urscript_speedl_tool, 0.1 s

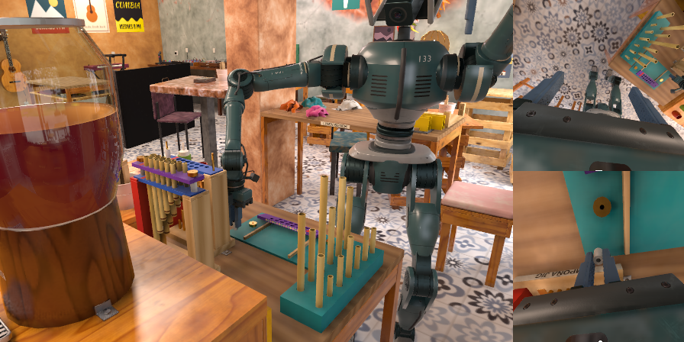R -82 569 1097, -1 100 1, 81 1 -59, 15. L 494 3 822, 0 100 0, -96 0 29, 110. Base. Camera 615, -1 34 94, 100 2 0

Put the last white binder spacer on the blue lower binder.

speedl(in_tool([0.001, -0.003, -0.210, 0.00, 0.00, 0.00]), a=5) # right
rq_move(226) # right
speedl(in_tool([0.000, 0.000, 0.000, 0.00, 0.00, 0.00]), a=5) # left
rq_move(0) # left
set_base([0.000, 0.000, 0.00])
